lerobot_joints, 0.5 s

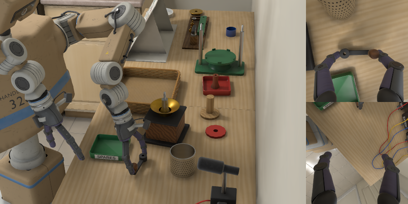R joints 150 22 -120 128 -50 23 -150, 349 -151 200, 27 11 -96, 94 -26 24, 126, tips 0 -74 146, 0 74 147. L joints 114 -1 -120 98 -59 0 -70, 435 72 35, 32 -1 -95, 19 -98 7, 90, tips 0 56 146, 0 -50 147. Torso joints 500. Base. Camera 1130 -925 1025, -45 71 -54, 86 52 -3
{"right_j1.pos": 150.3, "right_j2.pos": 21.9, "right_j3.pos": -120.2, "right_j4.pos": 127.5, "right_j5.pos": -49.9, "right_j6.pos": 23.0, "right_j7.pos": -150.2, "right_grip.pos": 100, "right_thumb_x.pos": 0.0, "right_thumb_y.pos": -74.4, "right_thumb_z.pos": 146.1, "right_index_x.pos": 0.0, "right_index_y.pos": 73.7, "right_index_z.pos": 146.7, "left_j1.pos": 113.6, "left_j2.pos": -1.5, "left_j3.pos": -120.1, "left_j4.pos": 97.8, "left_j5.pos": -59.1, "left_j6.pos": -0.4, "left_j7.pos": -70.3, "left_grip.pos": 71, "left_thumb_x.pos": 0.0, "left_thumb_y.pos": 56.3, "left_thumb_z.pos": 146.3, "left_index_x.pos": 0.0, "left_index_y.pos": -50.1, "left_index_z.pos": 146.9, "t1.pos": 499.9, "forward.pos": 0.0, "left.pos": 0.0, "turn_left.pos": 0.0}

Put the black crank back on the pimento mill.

{"right_j1.pos": 150.3, "right_j2.pos": 21.9, "right_j3.pos": -120.2, "right_j4.pos": 127.6, "right_j5.pos": -49.9, "right_j6.pos": 22.9, "right_j7.pos": -150.1, "right_grip.pos": 100, "right_thumb_x.pos": 0.0, "right_thumb_y.pos": -74.4, "right_thumb_z.pos": 146.1, "right_index_x.pos": 0.0, "right_index_y.pos": 73.6, "right_index_z.pos": 146.8, "left_j1.pos": 127.9, "left_j2.pos": 8.1, "left_j3.pos": -114.2, "left_j4.pos": 104.3, "left_j5.pos": -63.6, "left_j6.pos": 11.9, "left_j7.pos": -71.8, "left_grip.pos": 60, "left_thumb_x.pos": 0.0, "left_thumb_y.pos": 36.6, "left_thumb_z.pos": 145.6, "left_index_x.pos": 0.0, "left_index_y.pos": -20.2, "left_index_z.pos": 143.7, "t1.pos": 500.1, "forward.pos": 0.0, "left.pos": 0.0, "turn_left.pos": 0.0}
